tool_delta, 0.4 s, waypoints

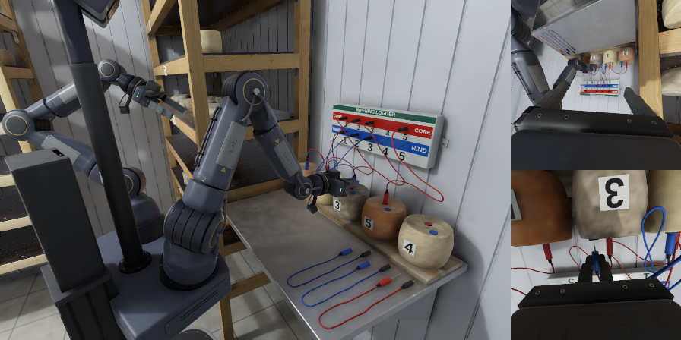R 309 363 792, 89 17 42, -43 0 90, 12. L -268 112 860, 82 58 -5, 6 0 100, 110. Base. Camera 1404, -2 36 93, 100 5 0

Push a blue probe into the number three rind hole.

R512501502500501499488 L500500500499501500500 B501500500
